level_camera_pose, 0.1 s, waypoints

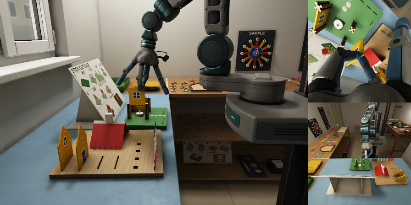R -57 201 892, -19 98 -9, -23 -13 -96, 0, tips 0 -8 155, 109 0 151, 0 8 157, -98 0 156. Base. Camera 382, 0 29 96, 100 1 0
R486550473481598491477487404000t500500500i500500500m500500500r500500500 B500500500

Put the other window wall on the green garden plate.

R486552480481598491485488402000t500514492m500472479 B500500501
